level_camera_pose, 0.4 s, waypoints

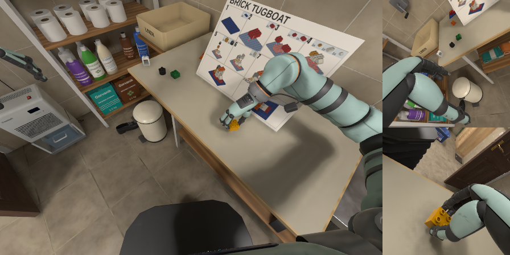R 144 398 270, 1 100 -1, -96 1 -28, 26, tips 14 17 105, 17 56 105, 3 56 105. L -337 206 219, 0 100 0, -40 0 -92, 74, tips 12 4 105, 18 -83 106, 3 -82 105. Base. Camera 1336, 1 84 54, 100 -2 0
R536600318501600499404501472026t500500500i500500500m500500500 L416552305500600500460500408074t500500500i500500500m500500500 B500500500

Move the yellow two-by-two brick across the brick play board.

R536600318500600500404500471011t502519496i500488496m500493497
